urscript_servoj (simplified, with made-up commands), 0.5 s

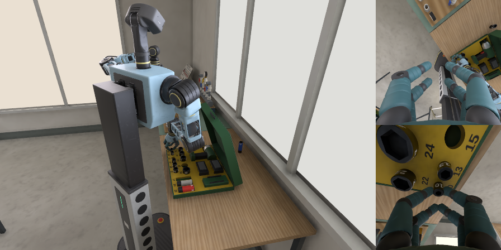R joints 15 -1 -69 81 15 -69 -93, 293 141 51, 10 30 -95, -94 33 1, 15, tips 18 -15 131, 19 16 131, -19 6 128, -19 -6 128. L joints 84 85 -64 133 104 -105 160, 331 301 437, 0 0 -100, 34 -94 0, 24, tips 19 20 131, 19 -20 131, -19 -20 131, -19 20 131. Torso joints 856. Base. Camera -451 -783 812, 63 64 -45, 71 -70 -1
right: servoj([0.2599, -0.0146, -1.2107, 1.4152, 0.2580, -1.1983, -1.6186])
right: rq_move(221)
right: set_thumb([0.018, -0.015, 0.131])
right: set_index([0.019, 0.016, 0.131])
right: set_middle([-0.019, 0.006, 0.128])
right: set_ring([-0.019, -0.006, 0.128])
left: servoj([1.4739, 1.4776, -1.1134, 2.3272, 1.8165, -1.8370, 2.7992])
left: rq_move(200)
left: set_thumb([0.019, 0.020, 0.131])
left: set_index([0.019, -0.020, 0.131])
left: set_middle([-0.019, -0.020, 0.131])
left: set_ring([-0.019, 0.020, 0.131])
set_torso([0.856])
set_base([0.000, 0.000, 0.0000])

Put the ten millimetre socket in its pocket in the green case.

right: servoj([0.2598, -0.0143, -1.2107, 1.4143, 0.2581, -1.1970, -1.6189])
right: rq_move(197)
right: set_thumb([0.018, -0.020, 0.131])
right: set_index([0.019, 0.021, 0.131])
right: set_middle([-0.019, 0.014, 0.129])
right: set_ring([-0.019, -0.014, 0.129])
left: set_index([0.019, -0.021, 0.131])
left: set_middle([-0.019, -0.021, 0.131])
left: set_ring([-0.019, 0.021, 0.130])
set_base([0.000, 0.000, 0.0002])
